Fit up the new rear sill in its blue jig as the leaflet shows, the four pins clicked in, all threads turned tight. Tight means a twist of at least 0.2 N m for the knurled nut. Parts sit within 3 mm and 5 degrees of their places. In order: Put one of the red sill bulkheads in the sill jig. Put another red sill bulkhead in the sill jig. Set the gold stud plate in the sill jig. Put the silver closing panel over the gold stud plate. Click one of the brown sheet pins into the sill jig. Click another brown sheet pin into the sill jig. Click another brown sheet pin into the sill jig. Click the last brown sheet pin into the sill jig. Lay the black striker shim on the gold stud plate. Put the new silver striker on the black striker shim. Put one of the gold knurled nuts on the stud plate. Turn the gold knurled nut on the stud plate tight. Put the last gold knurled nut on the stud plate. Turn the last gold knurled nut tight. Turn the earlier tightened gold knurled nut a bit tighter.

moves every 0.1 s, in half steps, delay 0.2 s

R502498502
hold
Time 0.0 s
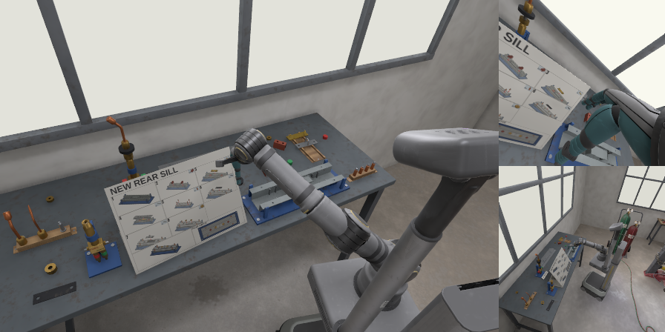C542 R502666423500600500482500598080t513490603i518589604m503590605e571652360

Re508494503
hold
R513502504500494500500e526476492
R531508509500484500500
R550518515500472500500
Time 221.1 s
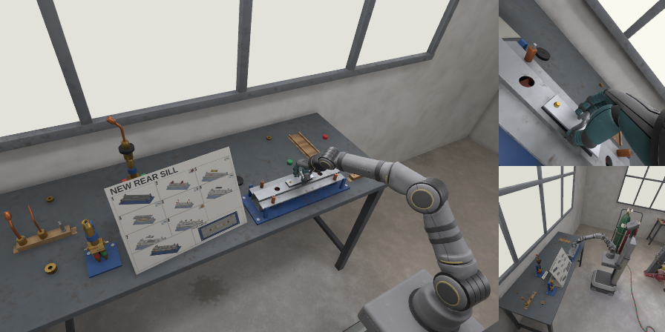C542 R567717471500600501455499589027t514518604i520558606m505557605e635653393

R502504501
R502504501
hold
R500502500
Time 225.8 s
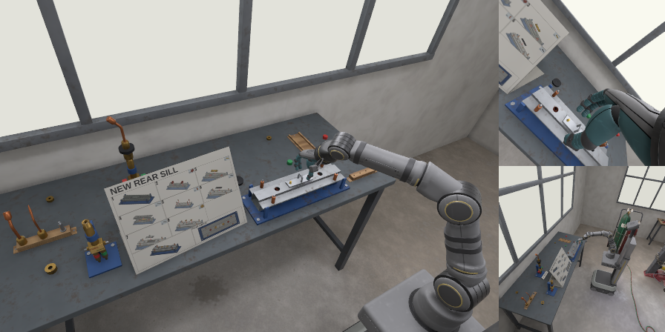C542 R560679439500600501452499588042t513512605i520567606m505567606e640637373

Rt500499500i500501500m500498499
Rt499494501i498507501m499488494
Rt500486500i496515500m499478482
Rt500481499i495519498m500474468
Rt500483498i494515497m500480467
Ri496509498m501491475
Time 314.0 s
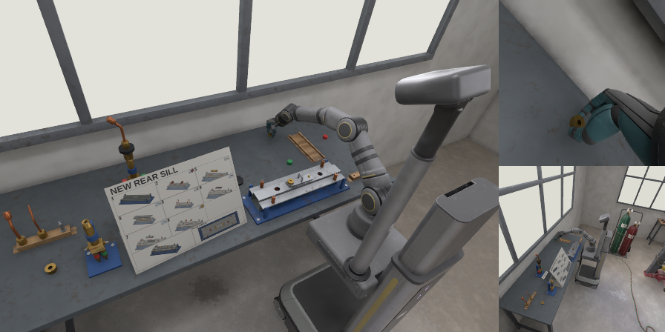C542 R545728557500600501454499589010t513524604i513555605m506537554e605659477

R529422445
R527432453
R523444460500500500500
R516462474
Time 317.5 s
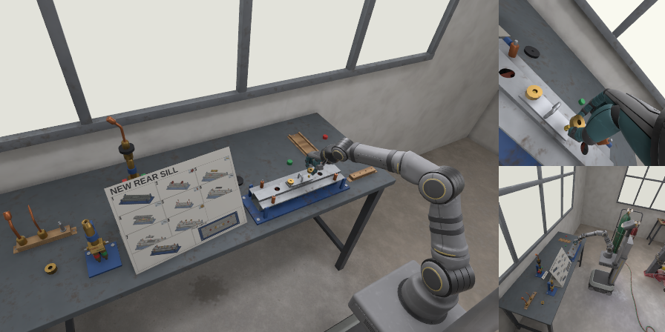C542 R577709474499600502454498589010t513524604i513555605m506538553e639642392

R501512503
hold
hold
hold
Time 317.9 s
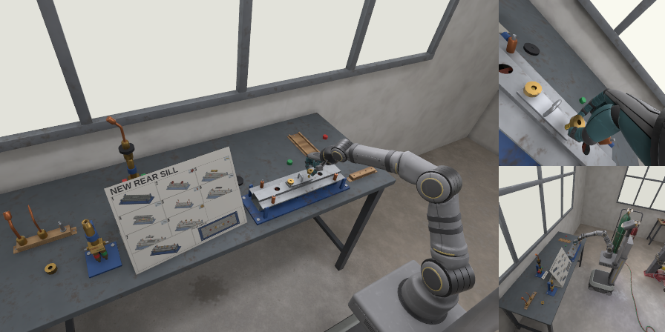C542 R577712475499600501455499589010t513524604i513555605m506538553e639643394

hold
R500500500
R499504497498500499500
R499506497
R499506497
R500506500
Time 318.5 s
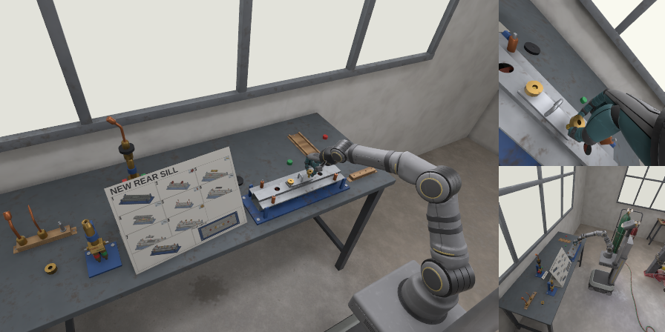C542 R577713475499600501454499589010t513524604i513555605m506538553e639643394

hold
R502506501
R502506501t502513497i501488497
R502506501
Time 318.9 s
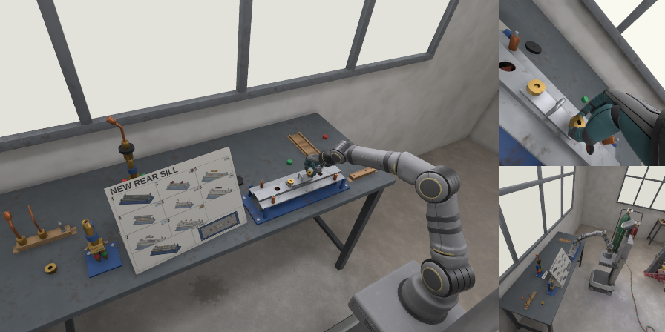C542 R577714475500600500454500589010t513524604i513555605m506538553e638643394

R500504500
R500504500
R502504501
R502504501
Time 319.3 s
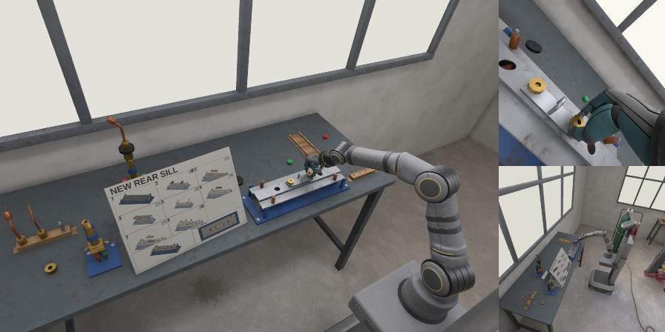C542 R577715475500600500454500589010t514524605i512556605m506538553e638643394

hold
hold
R502500501
hold
hold
Rt499512496i502487496
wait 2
Rt500508498i501492498
Rt500499500i500501500m500500501
Rt500495500i500505500m500500502
Rt496496500i503504500m500500503
Rt491499500i509501500
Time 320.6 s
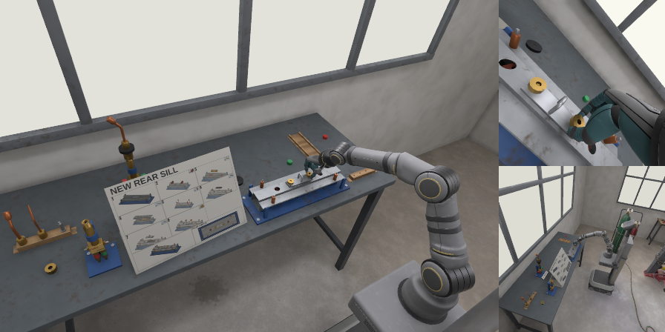C542 R577715475500600500454500589011t514524605i512556605m506538553e638643394

Rt487503500i513497500m500500502
Rt487506500i512494500
Rt493507500i506493500m500500502
Rt501509500i499491499
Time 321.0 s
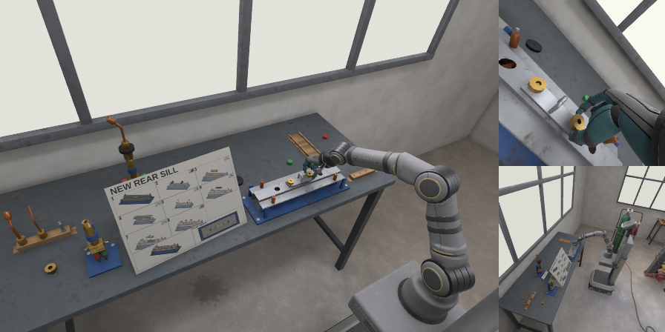C542 R577715475500600500455500589015t506521605i520559606m506538556e638643395

Rt507511499i495489498
Rt510508500i495492498
R500498500
Rt508506499i495494498
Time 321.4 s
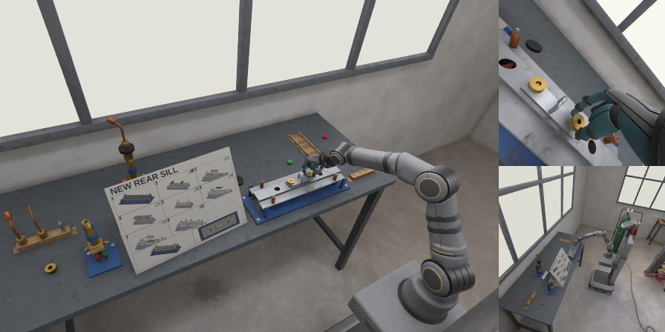C542 R577715475500600500454500589003t501528605i525551605m505538558e638643395

Rt509506498
Rt509506498i494494497m500500501
Rt510507498i494493497
Rt510508498i494493497
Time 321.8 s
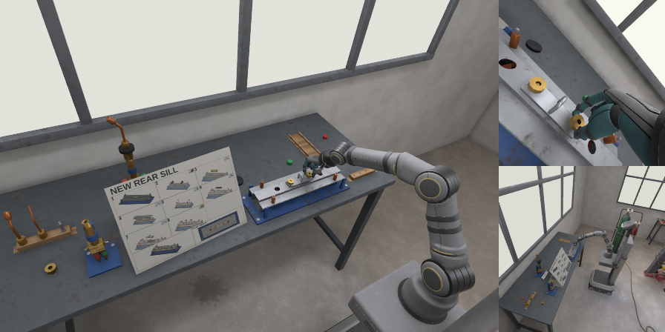C542 R577715475500600500454500589005t503527605i522552606m505538558e638643395

Rt510509497i495492497
Rt509510497i496491497
Rt505500500i497500500
Rt503498500i498502500
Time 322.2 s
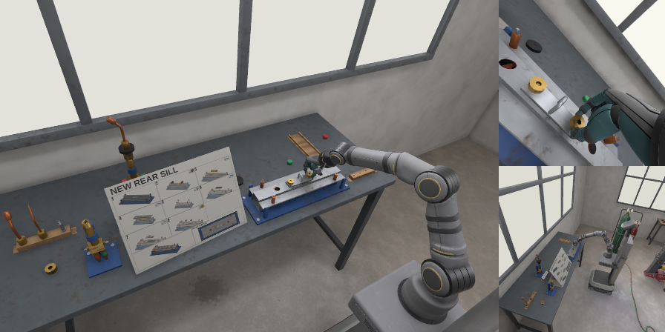C542 R577715475500600500454500589009t509524605i516555606m505538559e638643395

Rt502496500i500504500
Rt500497500i502503500
Rt494498500i507502500
Rt488502500i511498500
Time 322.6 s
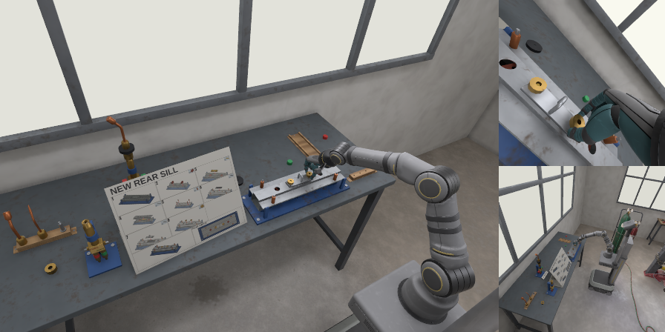C542 R577715475500600500454500589013t513522605i512558606m506538559e638643394

Rt486506500i513495500
Rt491507499i509493499
Rt498509499i502492499
Rt505510499i496490498
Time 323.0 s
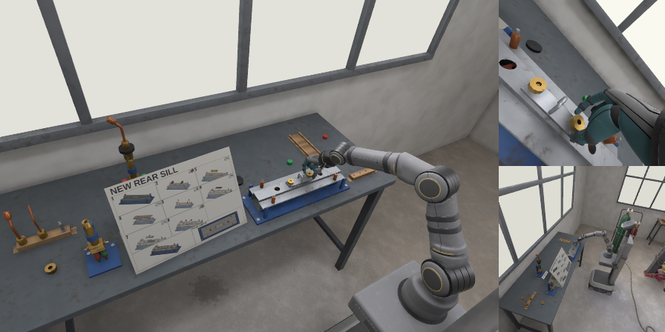C542 R577715475500600500454500589014t503521605i523558606m506538559e638643394

Rt508510499i494490498
Rt508507500i495493499
Rt508506499
Rt509506499i495494498
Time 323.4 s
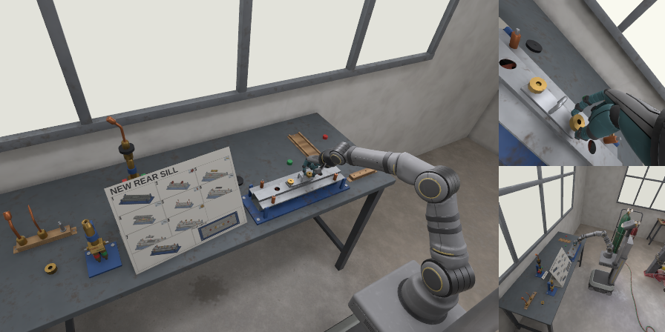C542 R577715475500600500455500589003t501528605i525551605m506538559e638643394

Rt510506498i495494497
Rt510507498i494494497
Rt510508498i494493497
Rt510509497i494492497
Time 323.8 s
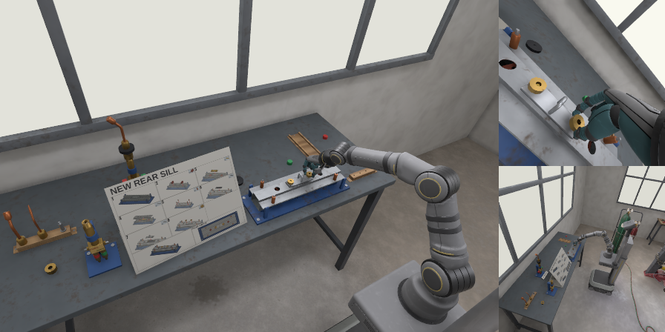C542 R577715475500600500454500589006t504526605i522552606m506538559e638643394

Rt509509497
Rt508510497i497491497
Rt504499500i498501500
Rt502496500i499504500
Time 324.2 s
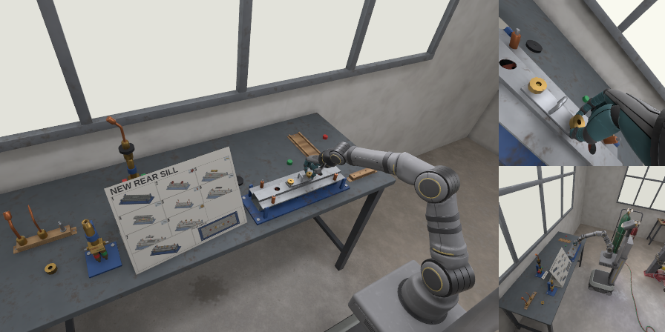C542 R577715475500600500454500589010t510524605i515556606m506538559e638643394

Ri500504500
Rt496498500i504502500
Rt490501500i510499500
Rt486504500i513496500
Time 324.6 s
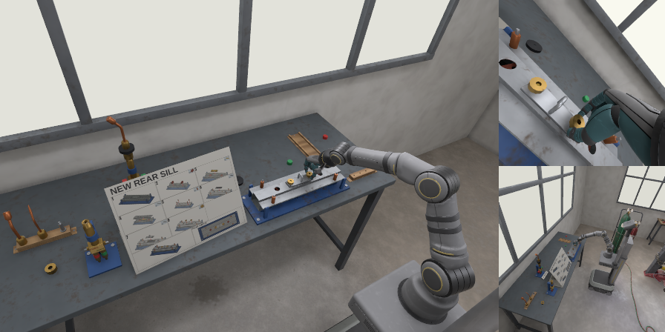C542 R577715475500600500454500589015t514521605i513559606m506538559e638643394

Rt488506500i512494500
Rt495508499i505493499
Rt503510499i498491498
Rt507511499i494489498
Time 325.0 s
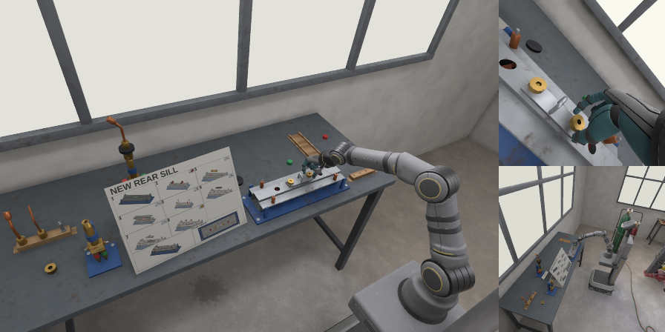C542 R577715475500600500454500589012t501523605i525556606m506538559e638643394

Rt509507500
Ri495493498
Rt508506499
Rt509507498i495494497
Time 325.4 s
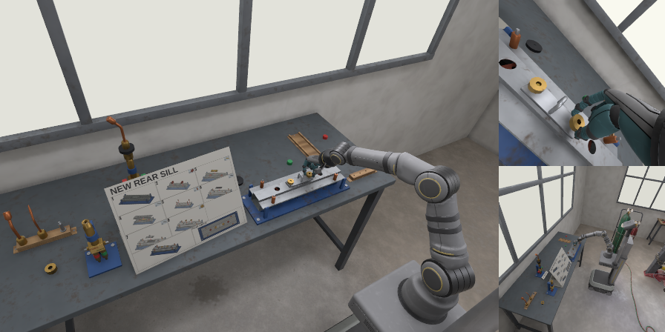C542 R577715475500600500455500589004t501528605i525551606m506538559e638643394

Rt510507498i494494497
Rt511507498i494494497
Rt511508497i494493497
Rt510509497i495491497
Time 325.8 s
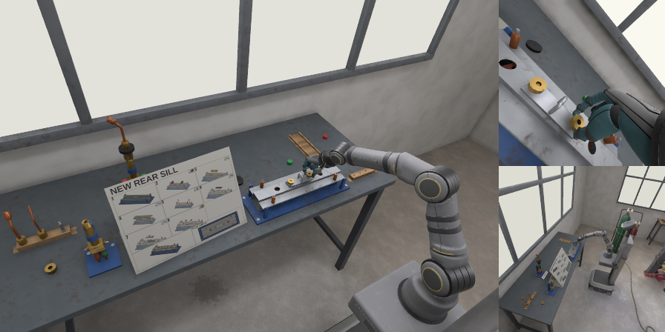C542 R577715475500600500454500589006t504526605i521553605m506538559e638643394

hold
Rt504500500i497500500
Rt503498500i498503500
Rt502496500i499504500
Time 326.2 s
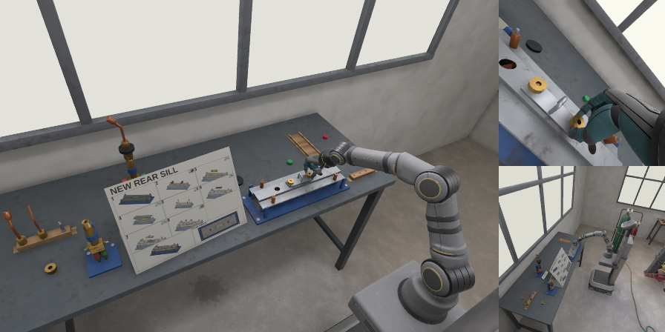C542 R577715475500600500454500589011t511523605i514556605m506538559e638643395

Rt499497500i502503500
Rt492499500i507501500
Rt487503500i512497500
Rt487506500i513494500
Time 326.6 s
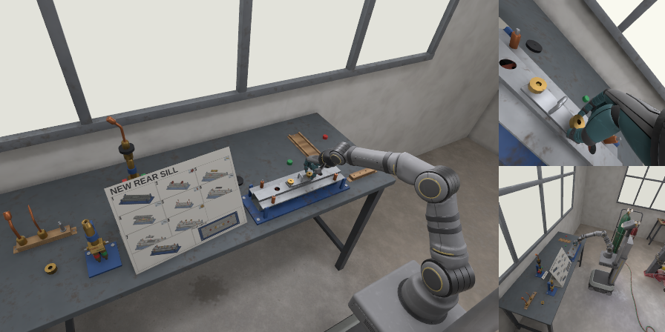C542 R577715475500600500454500589016t513520605i513560605m506538559e638643394

Rt492507500i508493500
Rt500509499i501492499
Rt506511499i495490498
Rt508511498i494490497
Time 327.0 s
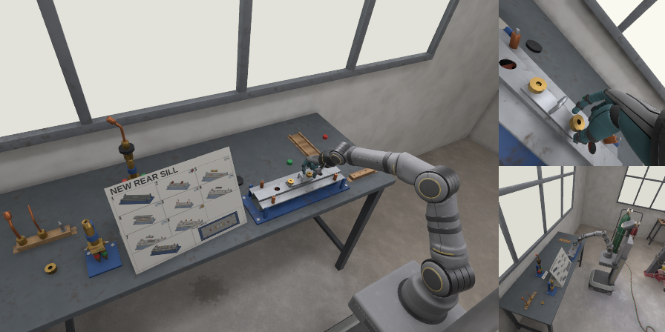C542 R577715475500600500454500589010t500524605i527555606m506538559e638643394

Rt508507499i495493498
Rt509506499
Ri495494498
Rt510506498i495494497
